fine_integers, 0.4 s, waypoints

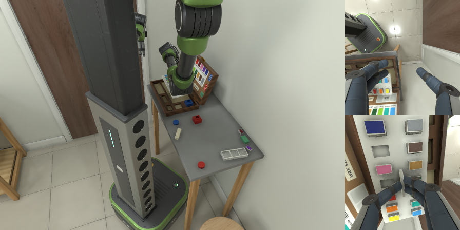R 440 132 908, -2 4 -100, -84 54 4, 0, tips 0 -8 144, 12 8 146, -12 9 147. L 399 395 1041, 0 0 -100, 66 75 0, 59, tips 0 39 146, 12 -38 147, -12 -37 147. Base. Camera -489 -590 1700, 57 46 -68, 64 -77 2
44014,13198,90778,14984,-27603,-643,0,0,-815,14395,1152,844,14642,-1151,855,14657,39929,39535,104129,11009,29413,-26,5936,0,3883,14569,1151,-3789,14675,-1152,-3737,14674,0,0,0

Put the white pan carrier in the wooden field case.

45272,14501,87378,15625,-27197,-712,0,0,1332,13124,1151,-1136,13565,-1151,-1131,13574,39913,39484,104160,10963,29322,-90,5964,0,3959,14569,1151,-3817,14669,-1152,-3728,14681,38,5,8
